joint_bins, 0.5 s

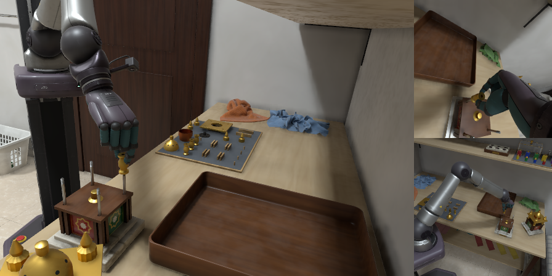R joints -13 48 -19 79 53 26 -53, 709 57 200, 0 0 -100, 97 26 0, 7, tips 16 31 124, 16 61 125, 7 45 62, -10 43 56, -22 42 51. Torso joints 735. Camera 1263 -113 472, -77 52 -37, 53 84 8

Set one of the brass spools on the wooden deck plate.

131 131 133 129 131 123 123 0 128 128 128 128 128 128 128 128 128 128 128 128 128 128 128 128
